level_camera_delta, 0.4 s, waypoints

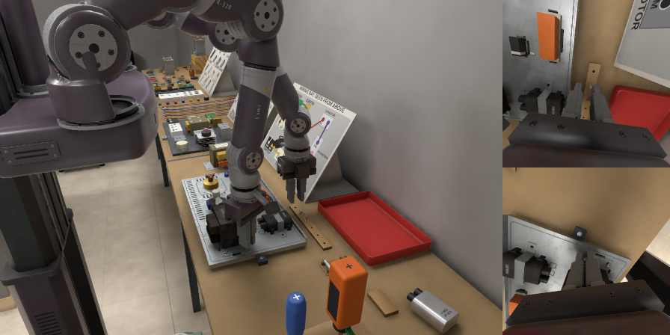R -24 535 679, -1 100 0, -64 -1 -77, 8. L 111 524 854, 0 100 0, 95 0 30, 19. Base. Camera 568, -1 45 89, 100 3 0

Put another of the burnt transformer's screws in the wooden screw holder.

R603478531500544500497 L385489476500520501500 B500500500
